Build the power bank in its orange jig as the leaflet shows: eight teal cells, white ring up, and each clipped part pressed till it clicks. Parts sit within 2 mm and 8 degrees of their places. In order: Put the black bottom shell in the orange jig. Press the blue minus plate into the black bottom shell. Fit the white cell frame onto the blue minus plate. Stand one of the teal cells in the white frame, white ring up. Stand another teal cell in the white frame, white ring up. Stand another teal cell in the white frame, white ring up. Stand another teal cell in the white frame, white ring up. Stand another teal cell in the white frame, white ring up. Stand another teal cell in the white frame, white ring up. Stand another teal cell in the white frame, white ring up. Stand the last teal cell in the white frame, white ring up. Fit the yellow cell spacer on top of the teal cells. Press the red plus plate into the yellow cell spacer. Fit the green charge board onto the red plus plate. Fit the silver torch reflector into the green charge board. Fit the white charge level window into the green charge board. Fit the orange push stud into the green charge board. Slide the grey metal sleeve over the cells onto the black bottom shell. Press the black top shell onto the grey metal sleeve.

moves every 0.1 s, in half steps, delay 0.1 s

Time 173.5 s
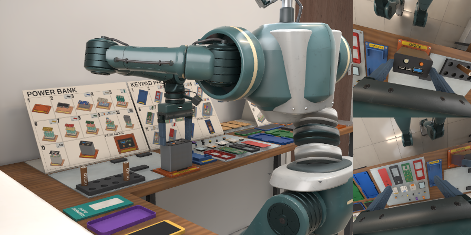C510 R549550609500600500424500435110e612512645 L498579567500600500423500436095e451507510

L500490500
hold
hold
hold
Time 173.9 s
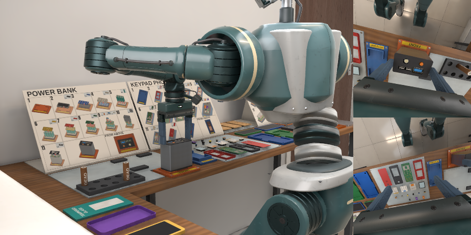C510 R549549609500600500424500435110e612512645 L498578567500600500423500436095e451507510

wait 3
L500500500
L500504500
L500504500
L500502500
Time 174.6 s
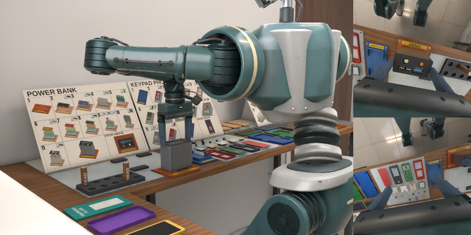C510 R549549609500600500424500435110e612512645 L498579567500600500423500436095e451507510

L500502500
hold
hold
L500502500500500500510
L500502500500500500508
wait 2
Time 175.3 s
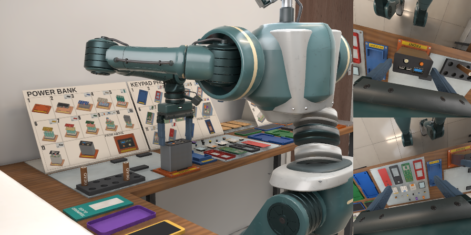C510 R549549609500600500424500435110e612512645 L498579567500600500423500436103e451507510

hold
hold
L501482498
L503462497e498476491
L506446491e501468490
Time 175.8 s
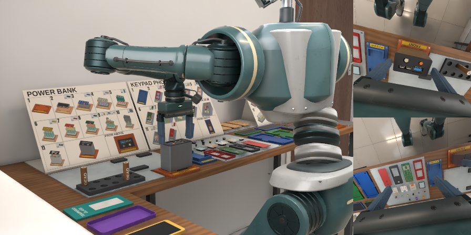C510 R549549609500600500424500435110e612512645 L498575567500600500423500436103e451505509

L510442486e501468488
L511452488
L508466492
L503484497
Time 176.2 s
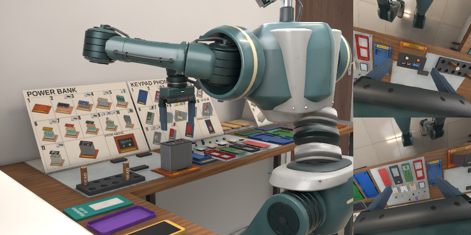C510 R549549609500600500424500435110e612512645 L500564565500600500423500436103e452499507

hold
hold
hold
hold
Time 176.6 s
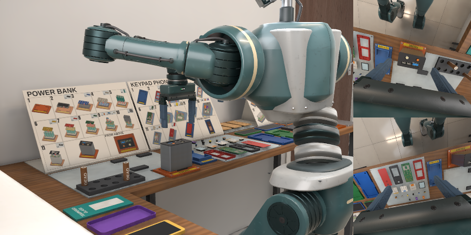C510 R549549609500600500424500435110e612512645 L500564564500600500423500436103e452499507

hold
hold
hold
hold
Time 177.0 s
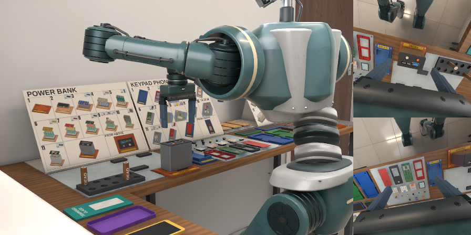C510 R549549609500600500424500435110e612512645 L500564564500600500423500436103e452499507

hold
hold
hold
hold
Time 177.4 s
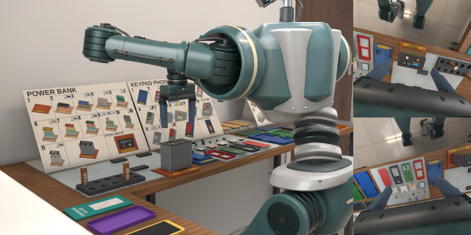C510 R549549609500600500424500435110e612512645 L500564564500600500423500436103e452499507

done
